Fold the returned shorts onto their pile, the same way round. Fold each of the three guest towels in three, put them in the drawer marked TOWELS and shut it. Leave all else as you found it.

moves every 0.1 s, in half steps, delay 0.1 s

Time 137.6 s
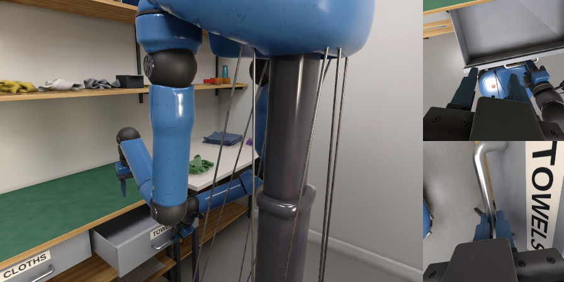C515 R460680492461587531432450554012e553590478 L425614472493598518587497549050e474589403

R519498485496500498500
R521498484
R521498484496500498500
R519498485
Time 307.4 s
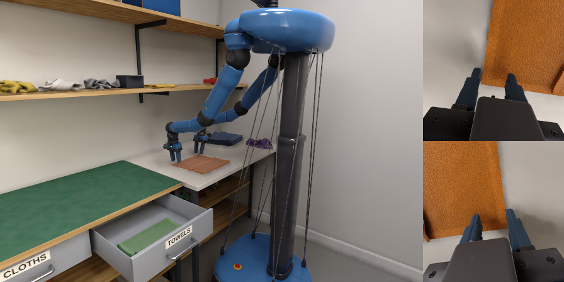C515 R477643691486597481419500559042e550556666 L443643647508599511581500441042e494560588

R501510502 L498510501
R501512502 L498512501
R500512500 L500512500
R502510499 L500510500
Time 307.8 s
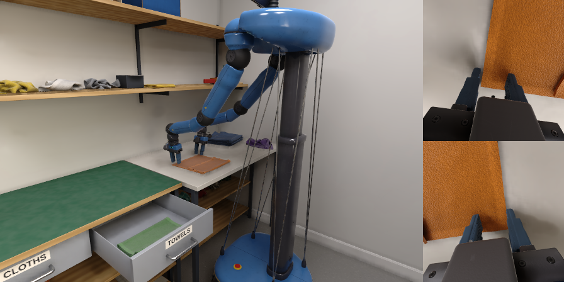C515 R477645692486597481419500559042e549555667 L443645647508599511581500441042e493559589

hold
hold
hold
R500500500
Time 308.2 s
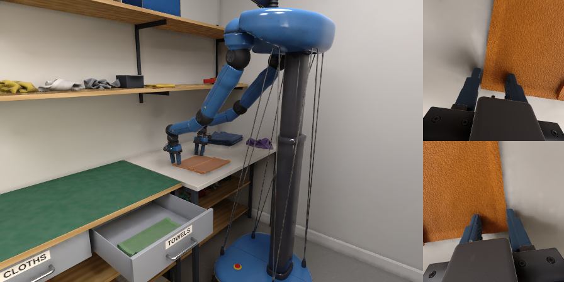C515 R477646692486597481419500559042e548555667 L443646647508599511581500441042e492558590

hold
hold
R500502500 L502502499
R500504500 L502504499
L500506500
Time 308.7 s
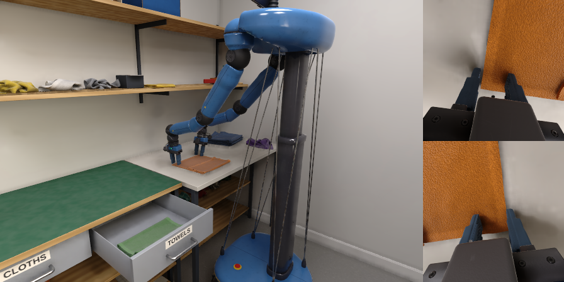C515 R477647692486597481419500559042e548554667 L443647647508599511581500441042e492558590

R502502499500500500496 L500506500500500500496
R501504497 L503506501
R502506496500500500490 L504506500500500500492
R504504495500500500490 L503504498
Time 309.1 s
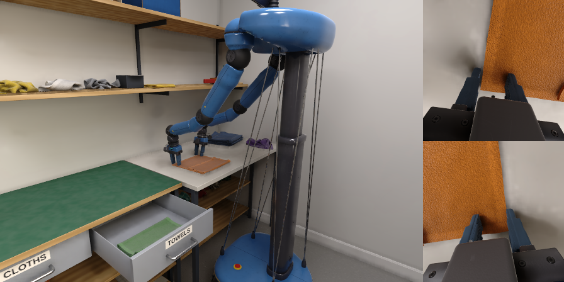C515 R477647692486597481419500559042e548554667 L443647647508599511581500441039e492558590

R505504497500500500496 L503506498500500500495
R503506498 L505506497
R503506498499500498496 L505506497500500500496
R504506495 L505506497
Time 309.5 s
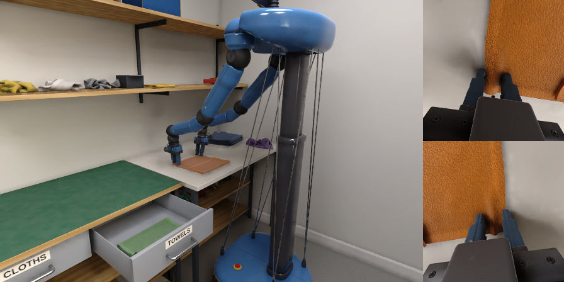C515 R478647691486597481419500559030e549555667 L444647647508599511581500441029e493558590

R506508494500500500496 L505506497500500500496
L507506496
R507508496500498500496 L507506496500500500496
R507508496
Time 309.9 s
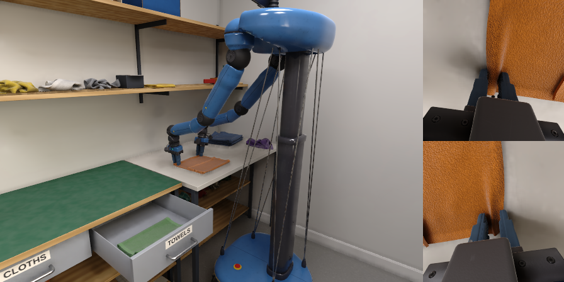C515 R478647691486597481419500559022e550556666 L444647646508599511581500441021e494559589

R507508496499500498495 L505508497500500500496
R507508496 L505506497
R507508496500500500493 L505506497502500499493
R507508496500500500493 L507506496502500499493
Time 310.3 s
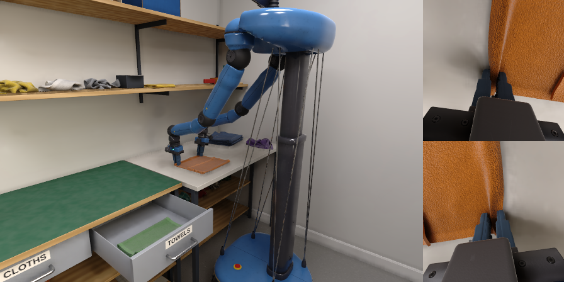C515 R479647690486597481419500559013e550557666 L445647646507599511581500441013e495560588

R507510496 L505508497500500500495
L503508498499500498495
R505508497 L503506498
R505508497499500498490
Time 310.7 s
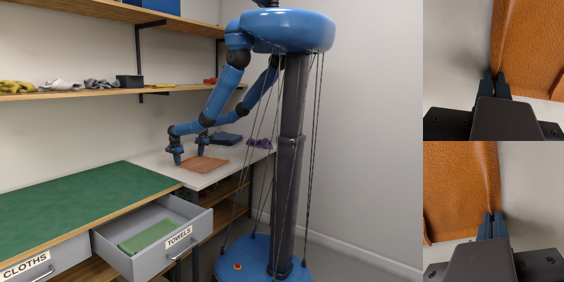C515 R480647690486597482419499559005e552558665 L446647645508599511581501441008e495561588

hold
hold
R510488493500500500500 L508486495501500502500
R514466489502500503500 L513464491502500503500
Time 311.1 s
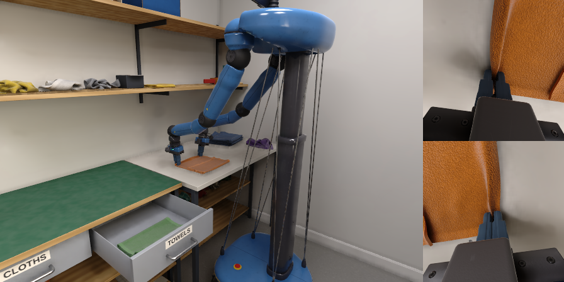C515 R480647690486597482419499559004e552558665 L446647645508599511581500441008e496561587

R514450489505500504500 L513452491503500505500
R517448489505500504500 L517450489502500506500
R521454484505500504500 L522454483502500506500
R527460480 L527460480503500505500
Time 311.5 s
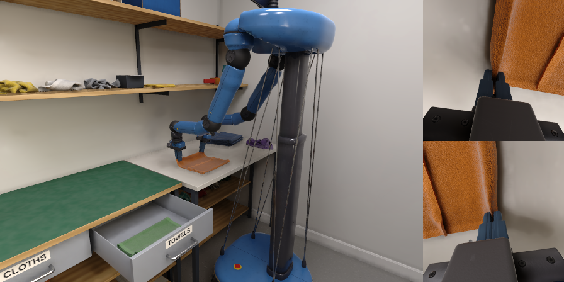C515 R483638688483597484419496559004e561565659 L449638643504599513581504441008e503566581

R531464478502502503500 L529466479502500503500
R531466478505502504500 L529468479502500503500
R534472475505500504500 L534472475503500505500
R539480472505500504500 L539480472503500505500
